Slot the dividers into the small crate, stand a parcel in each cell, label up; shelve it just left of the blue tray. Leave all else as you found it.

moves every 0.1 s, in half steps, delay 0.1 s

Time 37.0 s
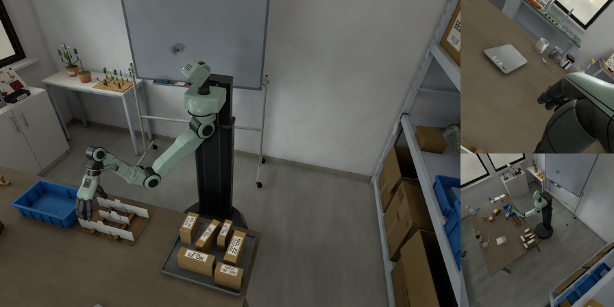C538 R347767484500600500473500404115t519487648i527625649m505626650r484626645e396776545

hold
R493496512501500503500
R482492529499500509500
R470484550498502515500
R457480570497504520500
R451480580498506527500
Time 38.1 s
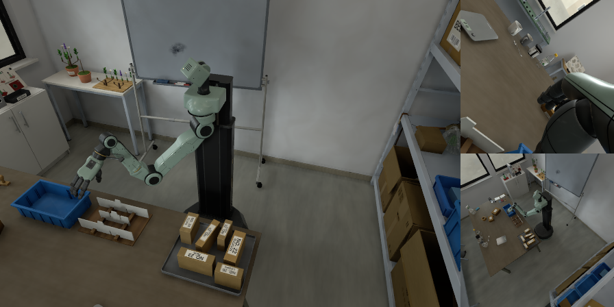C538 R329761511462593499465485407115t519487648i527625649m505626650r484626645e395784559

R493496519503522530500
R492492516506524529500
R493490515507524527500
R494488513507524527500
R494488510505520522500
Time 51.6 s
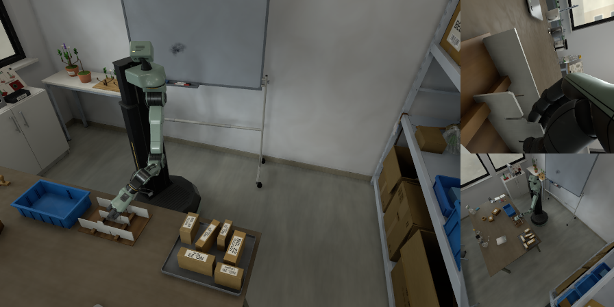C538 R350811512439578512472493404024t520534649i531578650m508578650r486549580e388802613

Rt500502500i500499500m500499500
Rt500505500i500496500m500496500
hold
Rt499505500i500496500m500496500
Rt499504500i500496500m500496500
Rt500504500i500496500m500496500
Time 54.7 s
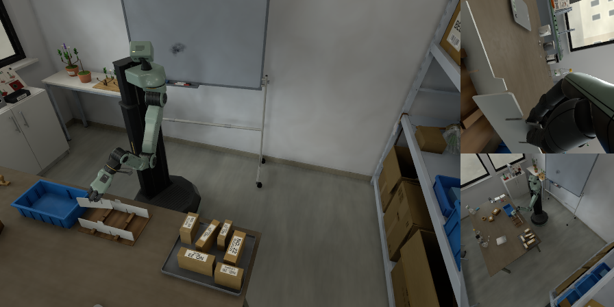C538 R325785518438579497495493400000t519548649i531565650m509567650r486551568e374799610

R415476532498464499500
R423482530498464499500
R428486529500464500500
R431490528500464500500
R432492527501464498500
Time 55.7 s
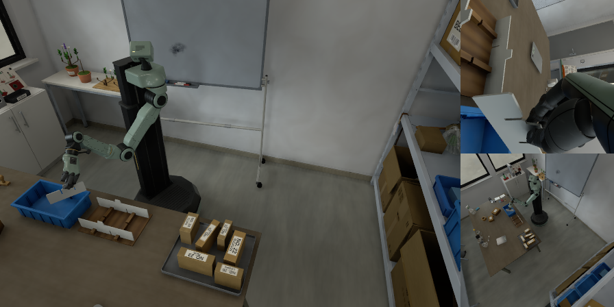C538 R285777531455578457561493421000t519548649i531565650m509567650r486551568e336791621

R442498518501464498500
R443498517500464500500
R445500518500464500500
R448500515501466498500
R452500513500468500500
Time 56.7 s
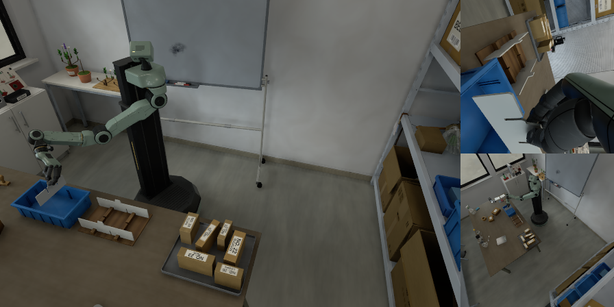C538 R260779538488579439595492470000t519548649i531565650m509567650r486551568e307758623

R496526502502496501500
hold
hold
R500500500
hold
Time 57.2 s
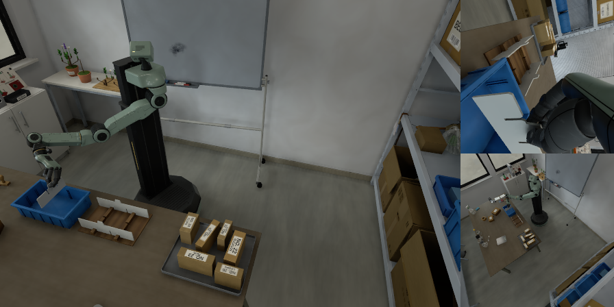C538 R259783539489579439596492473000t519548649i531565650m509567650r486551568e306755623

R501502498
R500512496499502502500
R501518494
hold
R501502498
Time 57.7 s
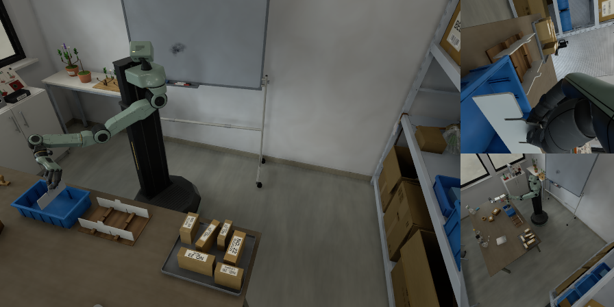C538 R260786538488579439596493472000t519548649i531565650m509567650r486551568e306756623

hold
hold
R500506500
R500514500t502512496m499494497r500501500
R500520500
R502522501
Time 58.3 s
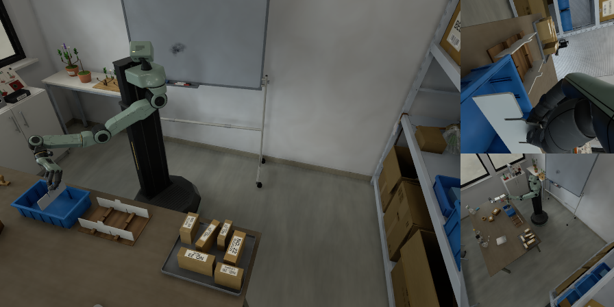C538 R259788538488579439596493472000t519548649i531565650m509567650r486551568e307756623

R502524501
R502524501
R500522500
R500520500
R500512500
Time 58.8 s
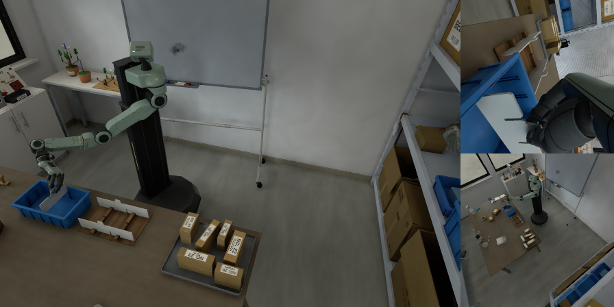C538 R260795538488579439596493472000t520548649i531565650m508567649r486552568e307758623

hold
hold
hold
hold
R500518500
R500540500
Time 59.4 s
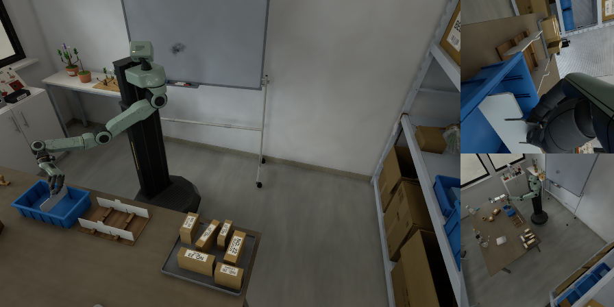C538 R260797537488579439596493472000t520548649i531565650m508567649r486552568e307759623

R502554501
R500554500
R502550501
R502540501
R500522500499500502500
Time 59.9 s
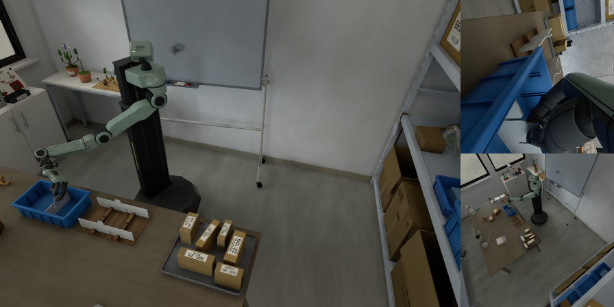C538 R260810538488579439596493472000t519547649i531565650m508566649r486552568e308759623

R500506500
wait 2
Rt501506498i500497499m500497499
Rt500499500i500499500m500499500
Ri500501500m500501500
hold
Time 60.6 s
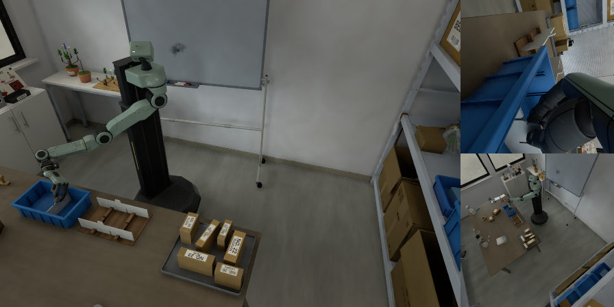C538 R260812538488578439596493472001t519546649i531566650m508567650r486552568e308760623

Rt501500500i500501500m500502500
Rt500499500i500502500
Rt500495500i500506500m500505500r500500501
Rt500493500i500507500m500506500r500498505
Rm500504500r500497508
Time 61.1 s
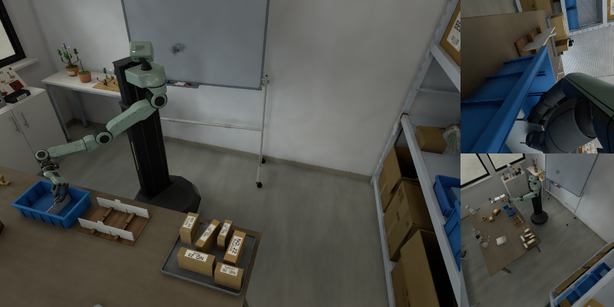C538 R260812538488578439596493472009t519543649i531570650m508571649r486552568e308760623

Rr500497508
Rr500499506
hold
R500488500r500500502
R500466500
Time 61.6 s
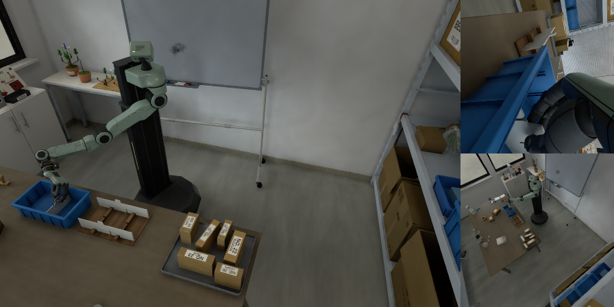C538 R260812538488578439596493472016t519538649i531574650m508574650r486548579e308760623

R509456496500502500500t500497500i500502500m500503501
R523460488500506500500t500496500i500504500m500504501
R532468482500508500500m500503500
R543476475500510500500
R555486471501514498500
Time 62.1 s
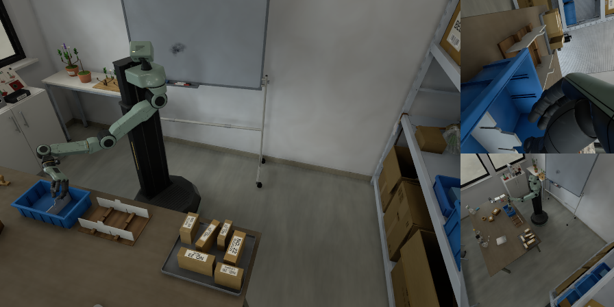C538 R265802535485578440594494468024t519535649i531578650m508577650r486548579e312767623

R564492469500516500500
R570492463498520499500
R577490458498526499500
R581490456500530500500
R578492456500534500500
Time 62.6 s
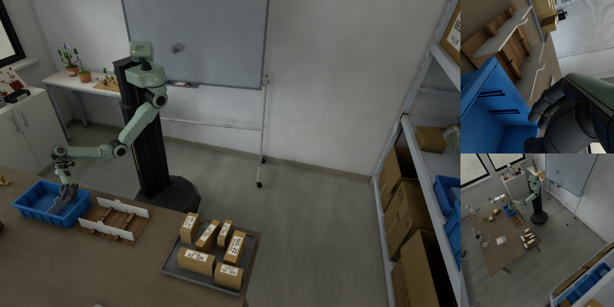C538 R285799524471579446584494446024t519534649i531578650m508577650r486548579e331787621

R572494459498536499500
R564496464497536501500
R560496466497536501500
R558496467500536500500
R552496468500536500500
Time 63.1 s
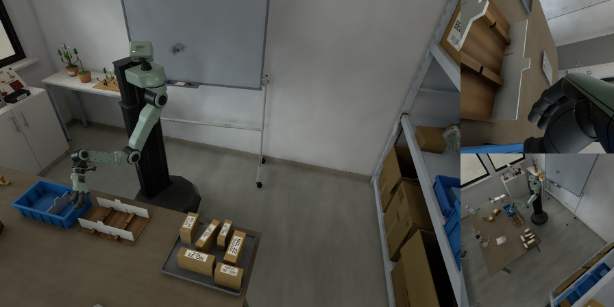C538 R301798515456579457563493423024t519534649i531578650m508577650r486548579e345796620

R552496468499536502500
R552494468499536502500
R554494469499538502500
R554494469500538500500
R555492468500536500500
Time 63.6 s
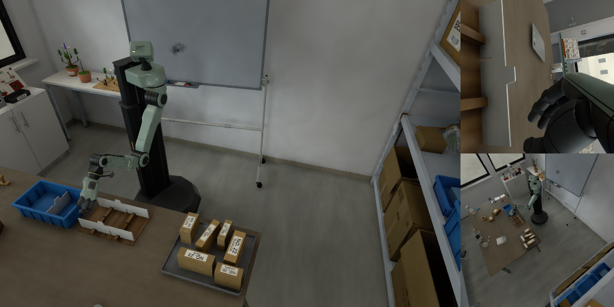C538 R315796507443579475532493405024t519534649i531578650m508577650r486548579e360799615

R556488469499536502500
R556488469501536503500
R556486469502536501500
R556486469500538500500
R556490469500536500500
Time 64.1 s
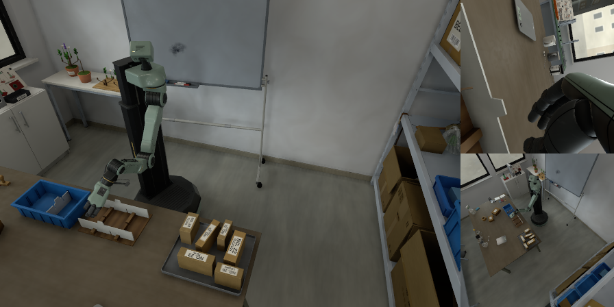C538 R329793499438579496497493400024t519534649i531578650m508577650r486548579e373794605

R554500469500534500500
R542512477502528501500
R524526487502516501500
R509530496
R503518499
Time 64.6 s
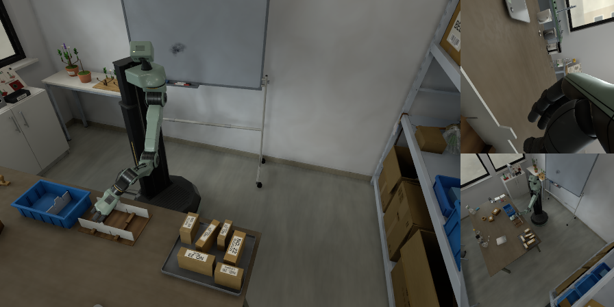C538 R340796494439578512473494404024t519534649i531578650m508577650r486548579e383785596

hold
hold
hold
R495516501
R492532502
R491542504
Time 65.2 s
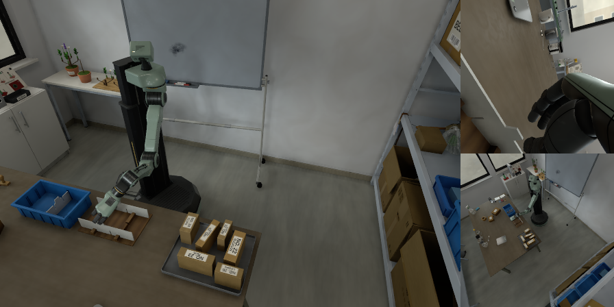C538 R340800494439579512473494404024t519534649i531578650m508577650r486548579e383786597

R491544504
R492540502
R495530501
R497518501
hold
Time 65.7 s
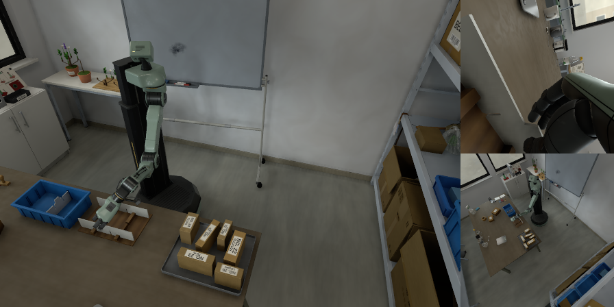C538 R338810495439578512473494404024t519534649i531578650m508577650r486548579e382790600

hold
Rt500504500i500497500m500498500
Rt500507500i500493500m500495500
Rm500495500
Rt500506500i500493500m500495500
Rt500505500i500493500m500495500
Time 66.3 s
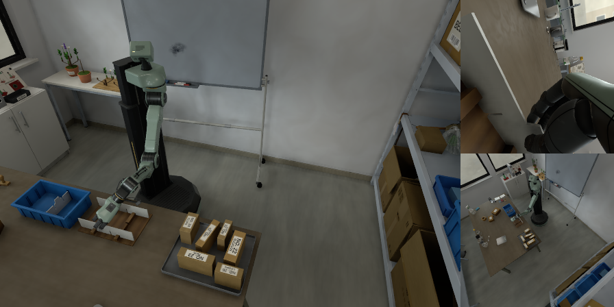C538 R338810495439579512473494404012t519541649i531572651m508573650r486548579e382790600

Rt500505500i500493500m500495500
Rt500505500i500493499m500495500
Ri499497499m500495500
Rt500502499i499497499m500497500
Rt501507497i499495498m500499498
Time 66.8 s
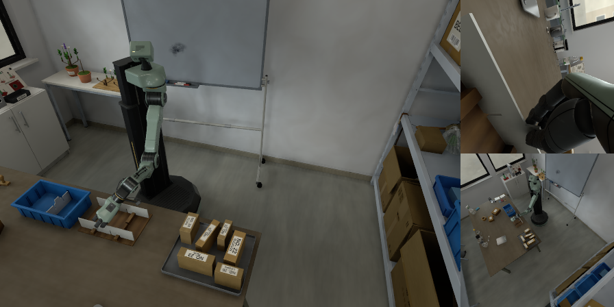C538 R338810495439579512473494404001t519545650i531565651m508566650r486548579e382790600

Rt501512496i499493498m499497498r500500497
Rt502515495i498492497m499496497r500500496
Rm499495498
Rr500500497
Ri498492497r500500497
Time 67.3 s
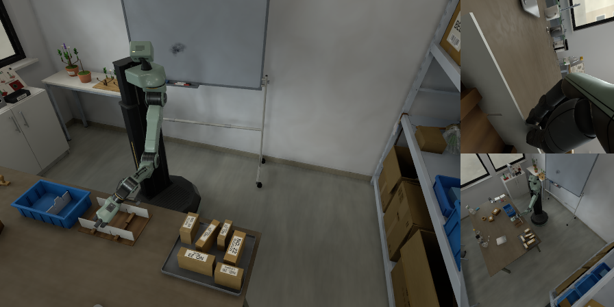C538 R338810495439579512473494404000t519546649i531564650m508565649r486548576e382790600

Rr500500497
Rr500501497
R499496502
R499478502t501514496r500501497
R500458500
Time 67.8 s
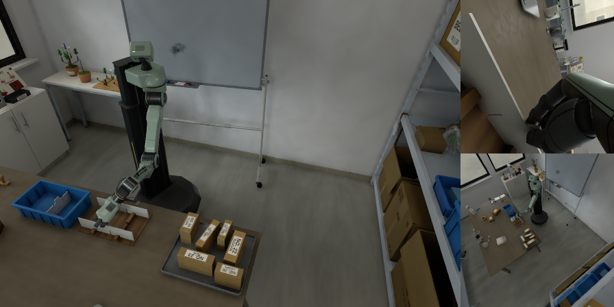C538 R338810495439579512473494404000t519546649i531564650m508565649r486549571e382790600

R499444502r500501498
R492440505
R476434516r500502499
R457432528
R445430537
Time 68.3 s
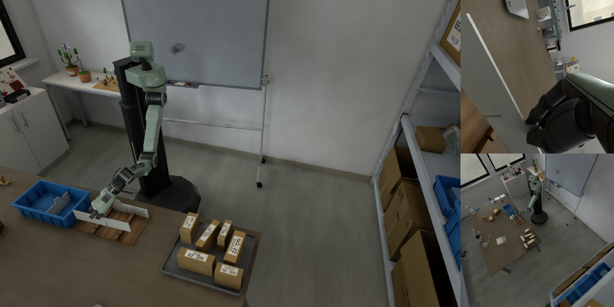C538 R334794497439579511473493404000t519547649i531564650m508566650r486551568e381787597

R438426540500502500500
R435426542
R431432544
R425442546
R419450549
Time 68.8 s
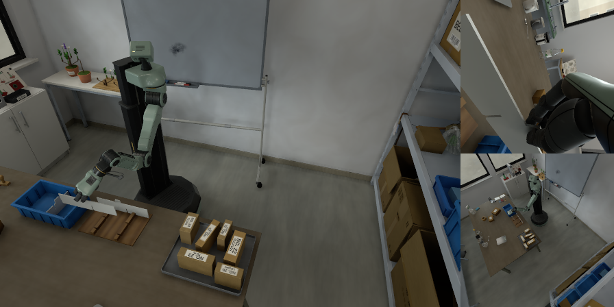C538 R314773510439579511473493404000t519547649i531564650m508566650r486552568e368784596

R413460550
R410472551
R409482553
R409490553
R407498553
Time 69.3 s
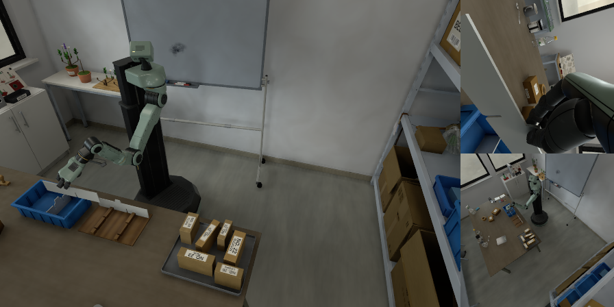C538 R292766522439579512473493404000t519547649i531564650m508566650r486552568e356783599

R407504553
R410510555
R412516556
R416526557
R422536555
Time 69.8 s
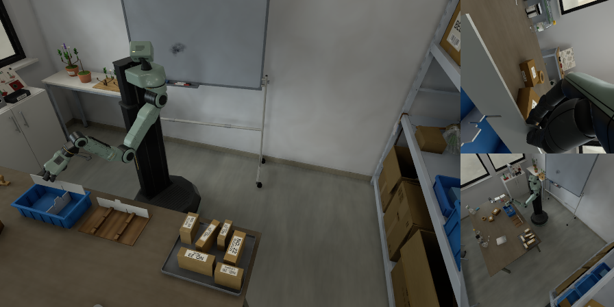C538 R266769537439579512473494404000t519547649i531564650m508566650r486552568e342784608

R436546548
R451550538
R472546523
R489536510
R498522503
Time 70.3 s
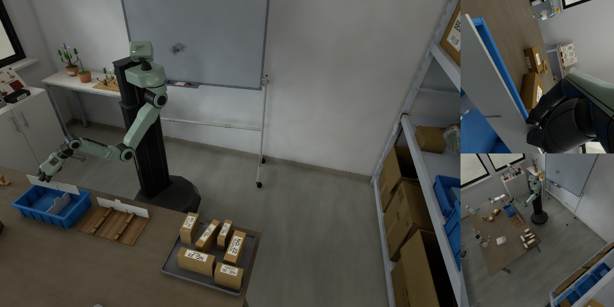C538 R252781547440579512473494404000t519547649i531564650m508566650r486552568e337790619

hold
hold
hold
hold
R502508497500504500500
R500516496
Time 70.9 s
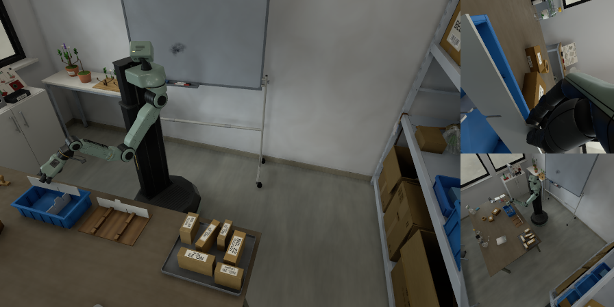C538 R252783548439579512472493404000t519547649i531564650m508566650r486552568e337791620

R502512497500502500500
hold
hold
R500500500
R500502500
R500506500
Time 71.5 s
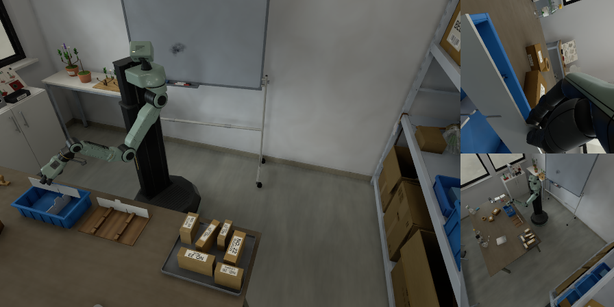C538 R252786547440579513471493405000t519547649i531564650m508566650r486552568e338792620

R502512501
R502518501
R500520500498500499500
hold
hold
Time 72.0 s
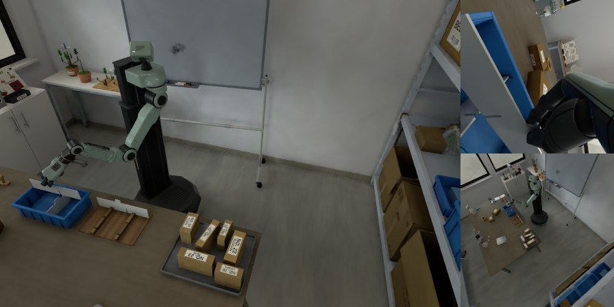C538 R253790547440579513470493405000t519547649i531564650m508566650r486552568e339793621

R502500501
R502500501
hold
hold
R499498502
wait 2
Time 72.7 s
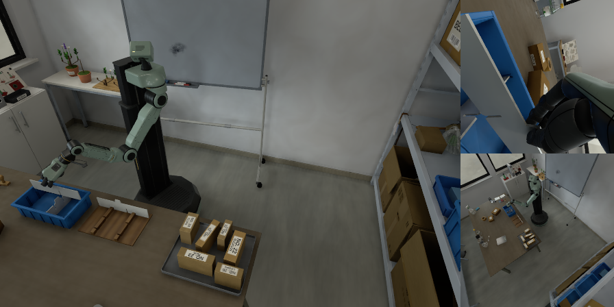C538 R252790547440579513470493405000t519547649i531564650m508566650r486552568e339793622

hold
R500508500
R500520500
R500526500
R500524500
R502514501
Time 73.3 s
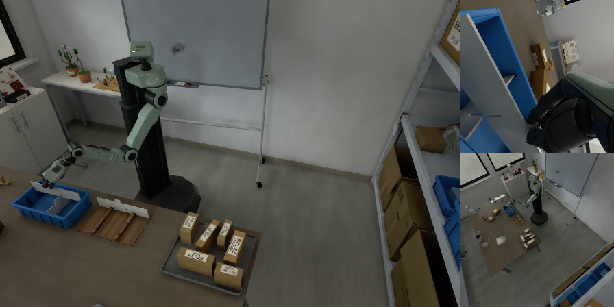C538 R252795547440579513470493405000t519547649i531564650m508566650r486552568e341795623

hold
hold
R500520500
R500540500
R500552500
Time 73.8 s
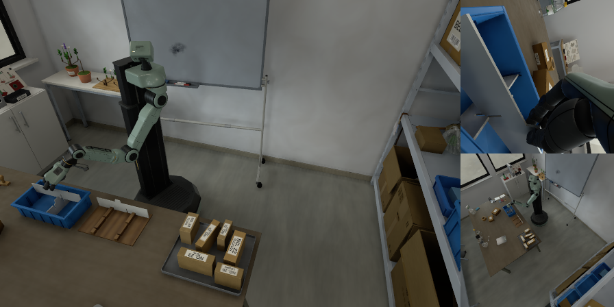C538 R252800547440579513470493405000t519547649i531564650m508566650r486552568e342797625

R500554500
R502550501
R502540501
R500522500
hold
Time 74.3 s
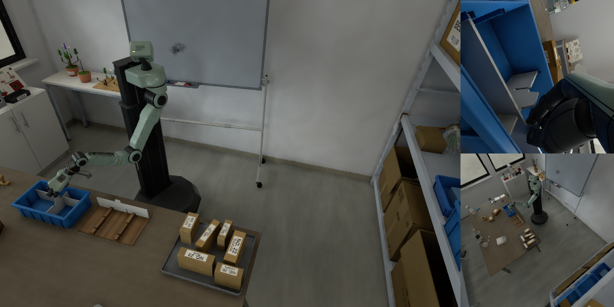C538 R252811547440579513470493405000t519547649i531564650m508566650r486552568e345801628

hold
Rt501510497i498494498m500496498
Rt500503499i499498499m500498499
Rt500499500i500501500m500501500
hold
Ri500501500m500501500
Rt500499500i500501500m500501500
Rt500497500i500503500m500503500
Rt501493500i500507500m500506500r500499503
Ri500507500m500506500r500499506
Rr500499506
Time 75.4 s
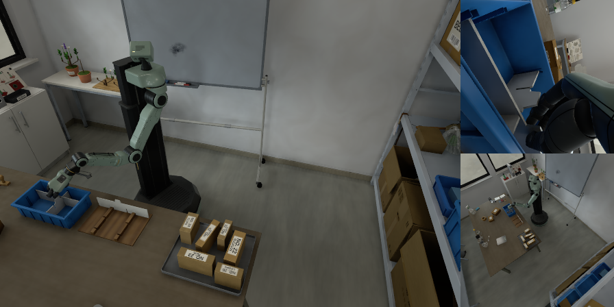C538 R252811547440579513470493405012t519540649i531571651m508572650r486551570e345801628

Rt500499500m500501500r500499506
Rr500498505
R500496500r500498504
R500478500i500500499
R504458500r500500501
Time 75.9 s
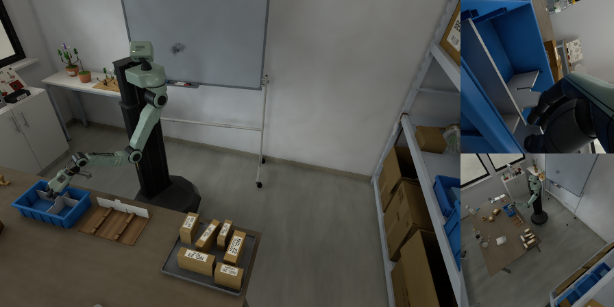C538 R252811547440579513470493405017t519538649i531574651m508574650r486549578e345800628

R524452496t500497500i500504500m500504500r500500501
R547456489
R573470484
R595484478
R605490477
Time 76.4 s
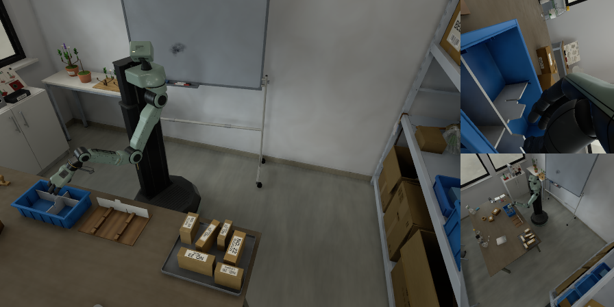C538 R262801545440579512471492405023t519535649i531577650m508578650r486548580e348800625

R607492478
R606494483
R605494485
R609496487
R608496488
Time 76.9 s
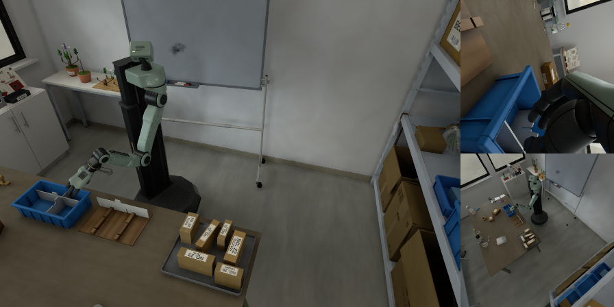C538 R291798540440579512471492405024t519535649i531577650m508578650r486548580e362805624

R608496491
R608496491
R608494491
R608490491
R606484487
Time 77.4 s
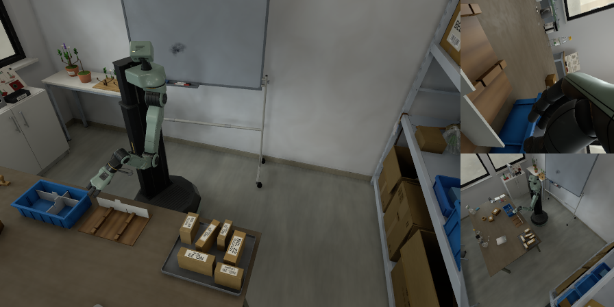C538 R321796537440579512471492405024t519535649i531577650m508578650r486548580e375808623

R604480484
R598488482
R585498484502500501500
R551516489
R522530495
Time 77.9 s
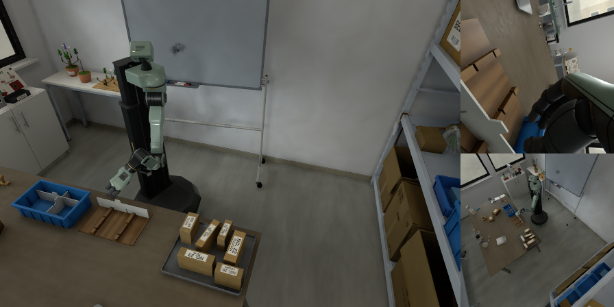C538 R350793533439578512471492405024t519535649i531577650m508578650r486548580e389806620

R504524500
hold
R500500500
hold
R500502500
R497516501
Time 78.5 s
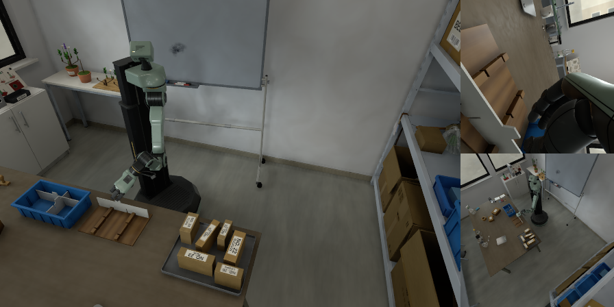C538 R351797533439578513471493405024t519535649i531577650m508578650r486548580e389807621

R495532501
R492542502
R490542501
R492538502
R495530501
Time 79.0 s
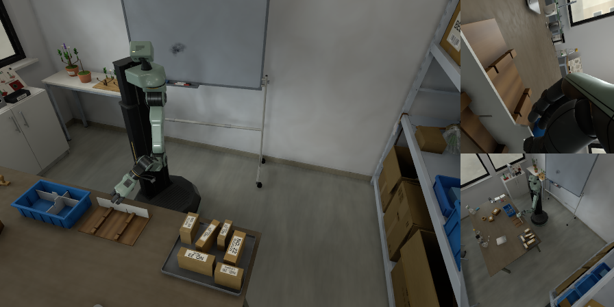C538 R349806533439578513471493405024t519535649i531577650m508578650r486548580e388810626

R497518501
hold
hold
Rt500505500i500497500m500498500
Rt500508500i500494500m500495500
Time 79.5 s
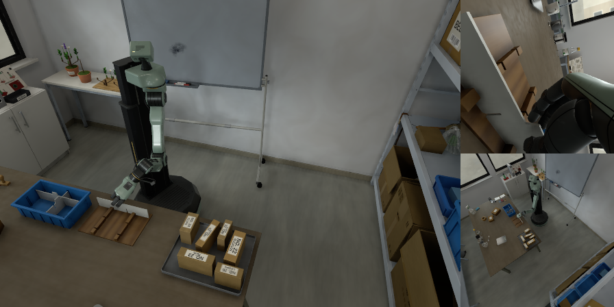C538 R349810533439578513471493405023t519535649i531577650m508578650r486548580e388811628

Ri500494500m500495500
Rt500507500i500494500m500495500
Rt500506500i500494500m500495500
Rt500506500i500493500m500495500
Rt500505499i500493499m500495499
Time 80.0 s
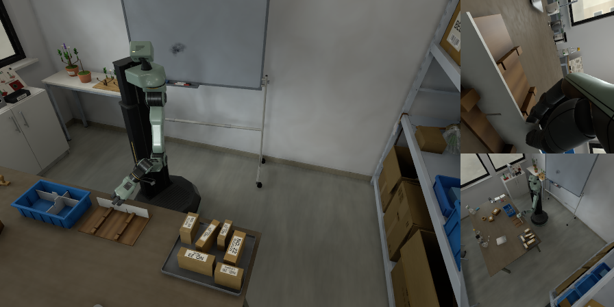C538 R349810533439578513471493405002t519547650i531567651m508569650r486548580e388811628

Rt500503499i499498499m500495500
Rt500506499i499497499m500499500
Rt501511497i499495499m500498499r500500498
Rt502516495i499492498m500496497r500500496
Rt502516494i498491496m500494496
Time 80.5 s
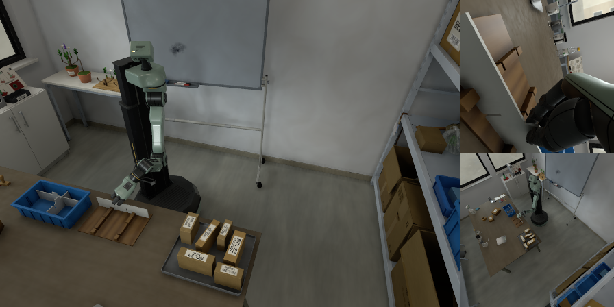C538 R349810533439578513471493405000t519548649i532566651m508568650r486548578e388811628

Rr500500496
Rr500500497
Ri498491497r500500497
Rr500501497
hold
R500496500r500501497
